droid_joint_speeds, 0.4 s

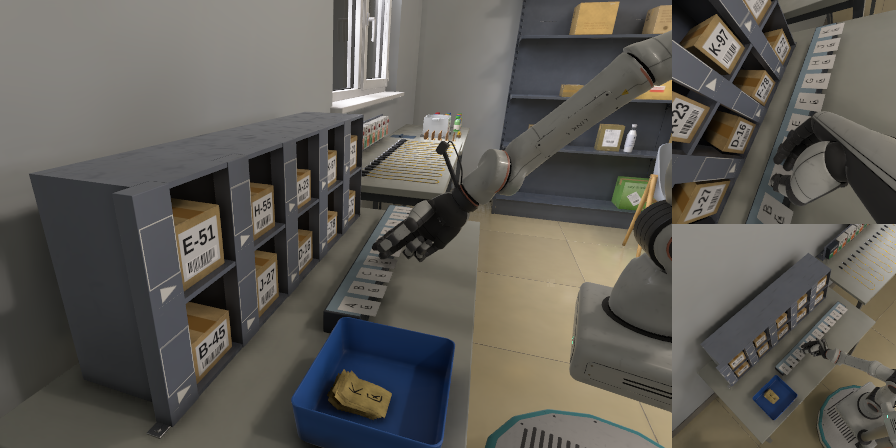R joints -11 -5 140 62 1 39, 586 149 108, 51 71 -48, 44 -70 -56, 15, tips 22 48 177, 33 85 178, 9 85 177, -14 57 94, -31 56 84. Torso joints 378. Base. Camera 249 925 485, 48 -80 -36, -85 -52 1

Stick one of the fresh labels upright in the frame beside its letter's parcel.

[0.33, -0.01, -0.04, -0.85, 0.35, 1.14, 0.89, 0.000, 0.000, 0.000, 0.000, 0.000, 0.000, 0.000, 0.000, 0.000, 0.000, 0.000, 0.000, 0.000, 0.000, 0.000, 0.000, 0.000, 0.000, 0.000]
